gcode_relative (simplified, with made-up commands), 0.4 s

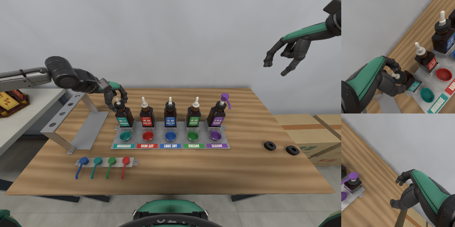R 518 -373 334, 0 0 -100, 98 20 0, 52, tips 15 13 124, 24 80 126, 6 80 126, -10 40 66, -21 39 59. L 492 223 180, -1 0 -100, -94 33 1, 45, tips 15 -17 124, 24 -77 126, 6 -77 125, -10 -41 65, -21 -39 59. Base. Head 0 41. Camera 128 0 517, 68 0 -74, 0 -100 0

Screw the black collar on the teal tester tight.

T1 G91 G1 X0.0 Y0.0 Z0.0 A0.0 B0.0 C0.0 S52.0
T2 G91 G1 X0.9 Y-0.5 Z1.1 A0.1 B-0.1 C38.1 S45.5
